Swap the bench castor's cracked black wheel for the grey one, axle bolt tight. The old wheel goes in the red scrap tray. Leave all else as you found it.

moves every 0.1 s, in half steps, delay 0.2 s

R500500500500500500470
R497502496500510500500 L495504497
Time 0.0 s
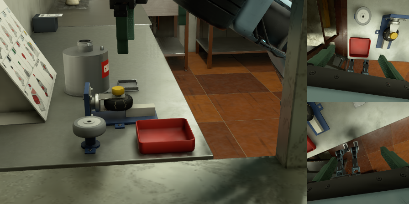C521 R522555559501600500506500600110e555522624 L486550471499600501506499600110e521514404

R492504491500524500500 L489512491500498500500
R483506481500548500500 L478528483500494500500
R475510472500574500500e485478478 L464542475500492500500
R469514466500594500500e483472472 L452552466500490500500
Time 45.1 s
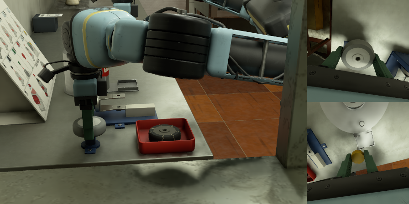C521 R479575567500600500499500600031e537536615 L463600473500600500489500599074e509537412

L515456518
L532462537
L549474555
L563486568
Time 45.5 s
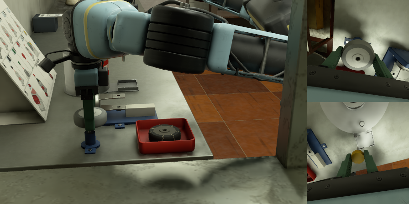C521 R479575567500600500499500600031e537536615 L465594475500600500489500599074e510534413

L568492575
L569494578e499480543
L569496578e499480550
L565498576e499486550
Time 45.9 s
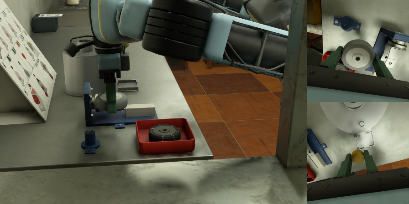C521 R479575567500600500499500600031e537536615 L477590488500600500489500599074e510531419

L559506575e498494556
L542518567
L525534558
L510540540
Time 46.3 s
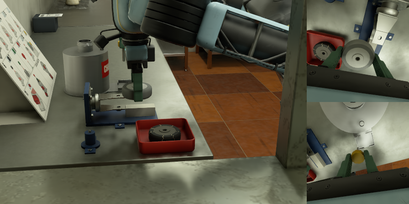C521 R479575567500600500499500600031e536536615 L491590505500600500489500599074e509528430

L503540523
L500530509
L498516503
L500506500
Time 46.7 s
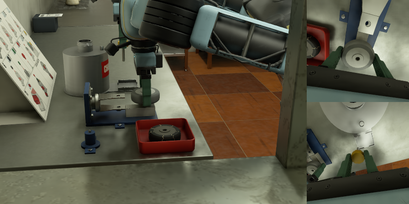C521 R479575567500600500499500600031e536536615 L495598514501600500489501599074e508532439

hold
hold
hold
L494500499
L485500498
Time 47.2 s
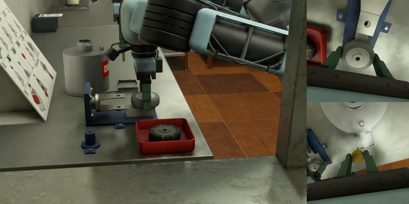C521 R479575567500600500499500600031e536536615 L494600514500600500489500599074e508533439

L471500498
L459500495
L451500493
L448500494
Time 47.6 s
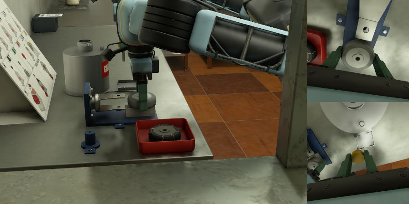C521 R479575567500600500499500600031e536536615 L492600514501600500489500599074e508534440

L455500495
L463500497
L473498499501500503500
L485498498
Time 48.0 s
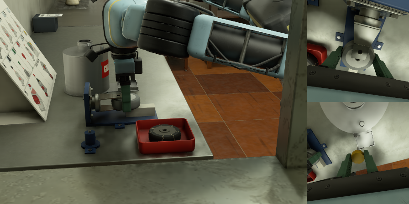C521 R479575567500600500499500600031e536536615 L481600513501600500489500599074e507537441

L494500499
hold
hold
hold
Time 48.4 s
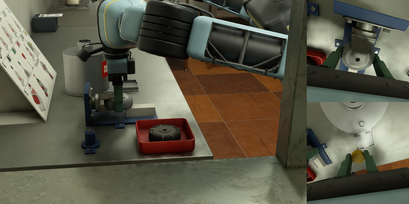C521 R479575567500600500499500600031e536536615 L477600512500600500489500599074e507537442

hold
L502500501500500500518
hold
hold
hold
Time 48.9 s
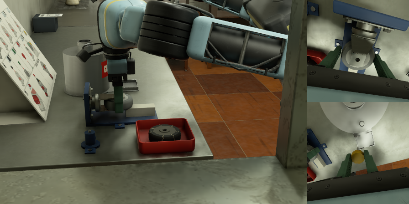C521 R479575567500600500499500600031e536536615 L477600512500600500489500599081e507537442

L500498500
L500488500e503486502
L499472497
L498452495
L498440487
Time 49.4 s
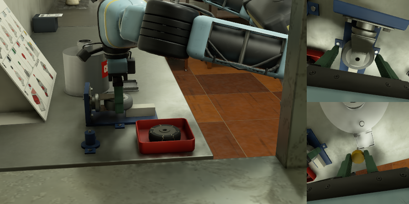C521 R479575567500600500499500600031e537536615 L477600512500600500489500599092e507536442

R500500496 L492440466
R500498488500498500500 L488450440
R499498465500490500500 L484462418
R498500442500482500500 L482470405
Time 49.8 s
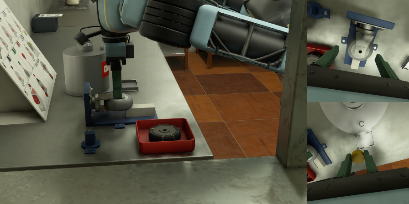C521 R479575567500600500499500600031e536535615 L477589510500600500489500599092e508531439

R500500419500474500500 L480476397e511490419
R499500403500468500500e462488444 L480476397e516488422
R500500399500466500500 L481476400e519492426
R501500397500466500500 L481476400e521494429
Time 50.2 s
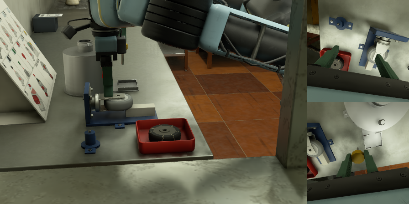C521 R478575555500600500486500599031e532535609 L473581490499600500489500599092e510528422

R501502397500468500500 L482478402e523496435
R498500398500468500500 L481478411
R499502403500468500500 L484482434
R501508413500472500500 L491490458
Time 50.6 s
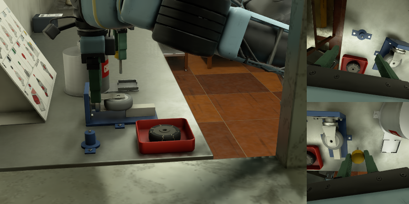C521 R478575533500600500462500593031e523533594 L468576468500600500489500599092e515526406

R500516436497480501500 L496496482
R499522461497486501500
R498522483 L500500500
R500518496
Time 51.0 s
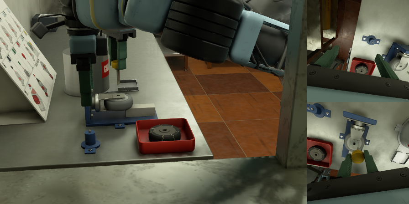C521 R478577515500600500444500583031e518534580 L466573458500600500489500599092e517526400

R500510500
hold
hold
hold
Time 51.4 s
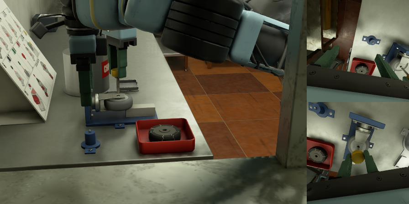C521 R478580513500600500442500581031e517536578 L466573458500600500489500599092e517526400

R500502500
R500506500
R500514500
R500522500
R500528500
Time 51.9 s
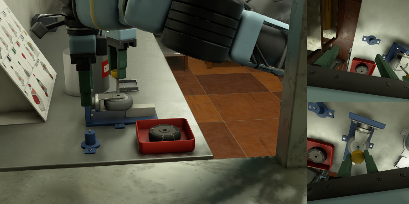C521 R478581513500600499442500581031e517536578 L466573458500600500489500599092e517526400

R500532500
R500532500e499508502
R500530500
R500522500
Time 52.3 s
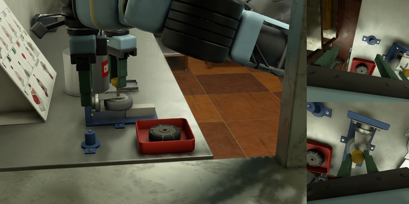C521 R478588513500600500442500581031e516539579 L466573458500600500489500599092e517526400

R502516501
hold
hold
R500506500501544498500
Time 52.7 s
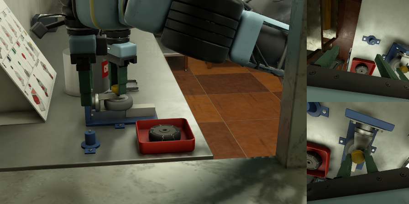C521 R478591513500600499442500582031e516540579 L466573458500600500489500599092e517526400

R500506500501588498500
R500506500500606500500
R500506500498606499500
R502504501498608499500e503488502
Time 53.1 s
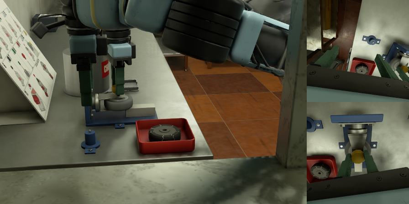C521 R478591513500600500479500598031e516540579 L466573458500600500489500599092e517526400

R502504501498610499500
R500504500498608499500
R500504500498608499500
R502504501497608501500e503486502
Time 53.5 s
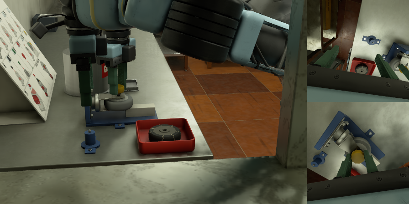C521 R478591513500600500555500584031e517537579 L466573458500600500489500599092e517526400

R502504501497610501500
R502504501497610501500
R502504501500608500500e504486497
R502504501500608500500
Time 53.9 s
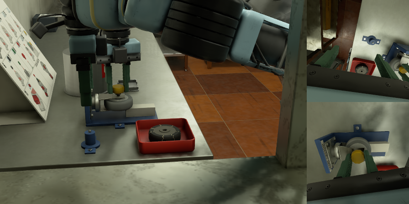C521 R478592513500600500598500520031e517535578 L466573458500600500489500599092e517526400

R502504501500608500500
R502504501500608500500
R502504501500608500500e505482496
R502504501498608499500
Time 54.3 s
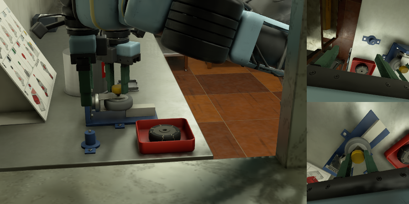C521 R478592513500600500583500444031e518532578 L466573458500600500489500599092e517526400

R502504501498608499500
R502504501498610499500e506480494
R502504501498610499500
R502504501498608499500
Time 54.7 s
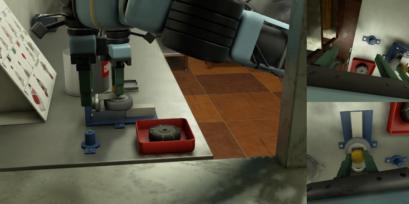C521 R478592513499600500528500404031e519529577 L466573458500600500489500599092e517526400

R502504501498608499500
R502504501497608498500
R502504501496610500500e508476493
R502504501497610501500
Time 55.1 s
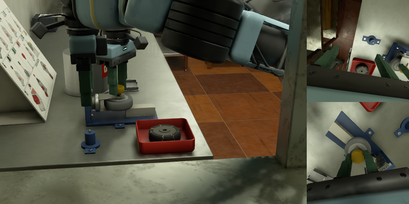C521 R478592513500600501443501418031e520524575 L466573458500600500489500599092e517526400

R502504501499608502500
R502504501499608502500
R502504501499602502500
R502504501500564500500
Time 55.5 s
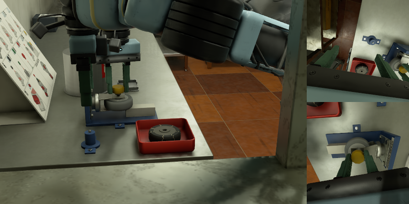C521 R478592513500600500402500483031e522520573 L466573458500600500489500599092e517526400

R502504501500524500500
hold
hold
R502504501500500500510
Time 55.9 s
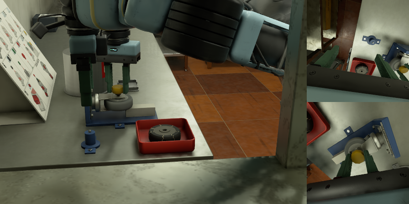C521 R478592513500600500402500521031e523517572 L466573458500600500489500599092e517526400

hold
hold
hold
R500498500502492501500
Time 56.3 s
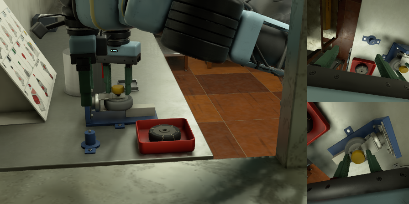C521 R478592513500600500402500521041e523517572 L466573458500600500489500599092e517526400

R500498500502454501500
R500500500500412500500
R500502500500392500500
R498500499500388500500e492520509
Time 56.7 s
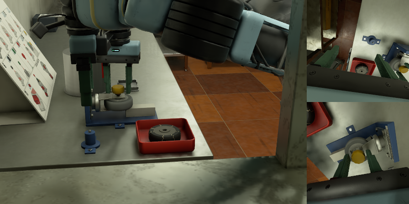C521 R478592513500600500400500499041e522518572 L466573458500600500489500599092e517526400

R498500499500386500500
R500498500502386501500
R503500499502386501500
R501500498502388501500
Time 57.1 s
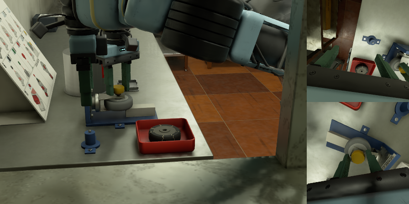C521 R478592513500600500434500425041e521523575 L466573458500600500489500599092e517526400

R500502500500386500500
R499500502500388500500e494516503
R500500500502388501500
R501500498502386501500
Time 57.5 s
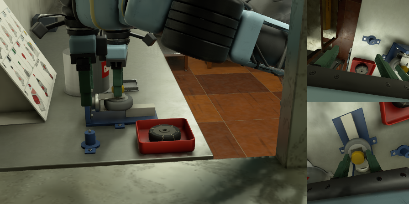C521 R478592513500600500501500400041e519528577 L466573458500600500489500599092e517526400

R501500498500386500500
R498500499500386500500
R500500500502386501500e497510501
R500500500502388501500
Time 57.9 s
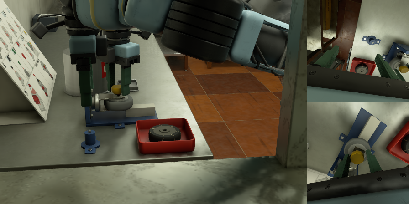C521 R478592513500600500581500442041e518531578 L466573458500600500489500599092e517526400

R500500500500388500500
R500500500500386500500
R499500502502386501500
R500500500502386501500
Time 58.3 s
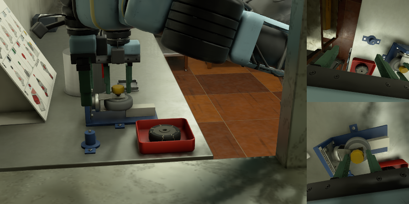C521 R478592513500600499598500521041e517535579 L466573458500600500489500599092e517527400

R500500500502386501500e498504499
R501500498503388499500
R501500498502388501500
R500502500500394500500
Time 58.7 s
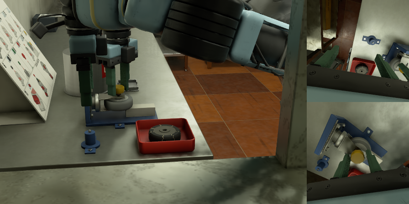C521 R478592513500600500549500587041e517537579 L466573458499600500489500599092e517526400

R499498502500432500500
R500500500
R501500498500496500500
R500500500500500500460
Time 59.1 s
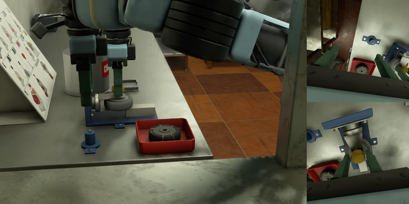C521 R478592513500600500490500600041e516540579 L466573458500600500489500599092e517526400

hold
hold
hold
R499500497500508500500
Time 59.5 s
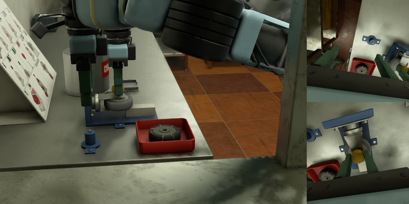C521 R478592513500600500490500600031e516540579 L466573458500600500489500599092e517526400

R499500497500546500500
R499500497498588499500
R498500499498610499500e503486499 Le500502500
R500500500498614499500
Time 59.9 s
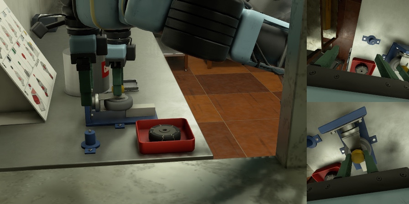C521 R478592513500600500513500599031e516539579 L466573458500600500489500599092e517526400

R500500500499614502500
R500500500499614502500
R500500500497614501500e504482500
R500500500497614501500
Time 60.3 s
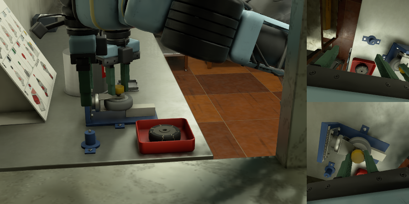C521 R478592512500600501582500557031e517537578 L466573458500600500489500599092e517526400

R502500501499614502500
R502500501500612500500
R502500501500612500500
R502500501500614500500e506478497
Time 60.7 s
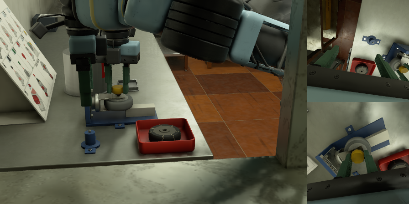C521 R478592512500600500597500477031e517534578 L466573458500600500489500599092e517526400

R503500502500614500500
R503500502500614500500
R504500500498614499500
R504500500498612499500
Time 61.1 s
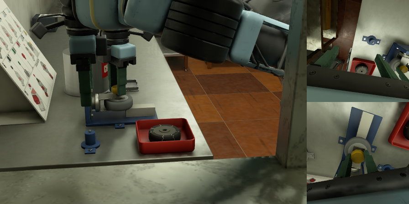C521 R477592512500600500548500412031e518530577 L466573458500600500489500599092e517526400

R504500500498612499500e506480494
R504500500498614499500
R505500498498614499500
R504500497497612501500e509474492
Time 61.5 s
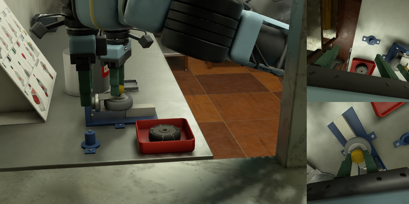C521 R477592513500600501467500406031e519526576 L466573458500600500489500599092e517526400

R504500497497612501500
R504500497497614501500
R504500497497614501500
R502500497497604501500
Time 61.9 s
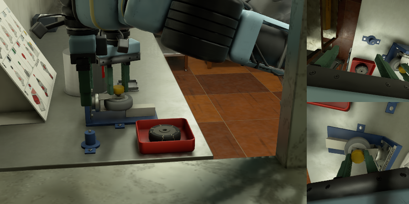C521 R477592513500600501412501452031e521521574 L466573458500600500489500599092e517526400

R502500497497566501500
R501500498499526502500
hold
hold
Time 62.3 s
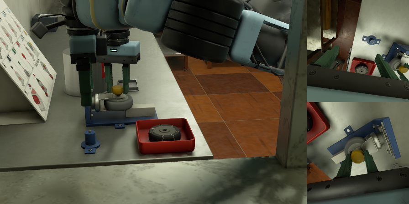C521 R478592513501600500402501521031e522518572 L466573458500600500489500599092e517526400

R501500498499498502510
hold
hold
hold
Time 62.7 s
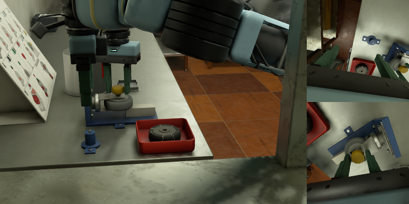C521 R478592513501600500402501522037e522518572 L466573458500600500489500599092e517526400

R500500500500492500500
R500500500500454500500
R500502500500412500500e493516508
R500502500502390501500
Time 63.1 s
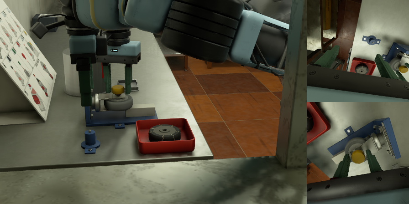C521 R478592513500600500401500515041e522518572 L466573458500600500489500599092e517526400

R500500500502388501500
R500498500500388500500
R500500500500388500500
R498500499502386501500
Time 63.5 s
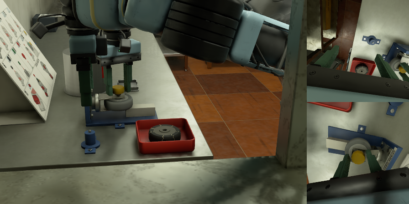C521 R478592513500600500420500440041e521522574 L466573458500600500489500599092e517526400

R501500498502386501500e495514504
R500500500500388500500
R500500500500386500500
R500500500500386500500
